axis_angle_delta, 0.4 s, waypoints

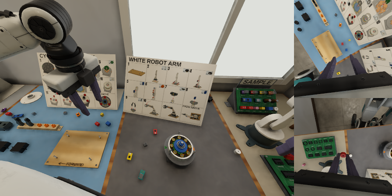R 400 -340 148, 0 0 -100, 0 100 0, 24. L 348 298 198, 8 10 -99, 99 -11 7, 57. Base. Head 18 44. Camera 148 25 493, 69 22 -69, 31 -95 0

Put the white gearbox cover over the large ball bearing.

right position: 0.0 0.0 0.0; rotation: -1.00 0.06 -0.01 0.1; gripper: 0.1
left position: 1.7 15.1 -1.1; rotation: 0.74 -0.37 -0.57 9.7
base: 0.0 0.0 0.0
head: -0.1 0.0
